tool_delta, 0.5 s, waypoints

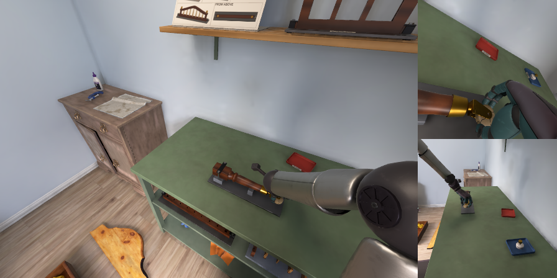R 295 637 393, 0 100 0, 82 0 57, 36, tips 15 20 124, 23 70 125, 6 72 125, -9 40 59, -21 40 54. Base. Camera 705, 0 63 78, 100 0 0

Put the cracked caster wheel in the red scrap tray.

R473514498500500500485t500512498i499495499m500493498r499501497l500501498 B500500500
